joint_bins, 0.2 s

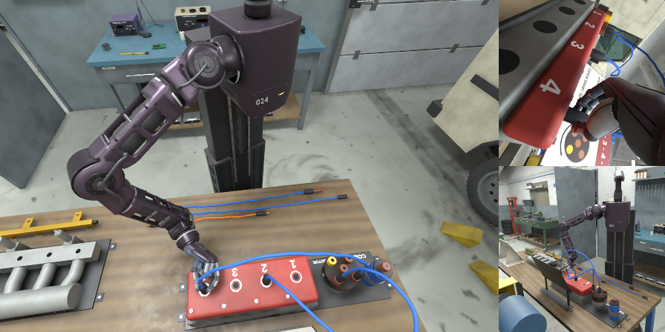R joints 34 70 -114 98 -76 -71 80, 358 -360 136, 79 -52 -34, 58 81 11, 14, tips 9 24 104, 19 50 105, 5 51 105, -8 36 47, -19 35 43. Torso joints 897. Base. Camera 534 -325 803, -54 33 -77, 53 85 -1

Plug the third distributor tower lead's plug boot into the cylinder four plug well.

127 126 128 124 128 128 130 1 128 128 128 128 128 128 128 128 128 128 128 128 128 128 128 128 128 128 128
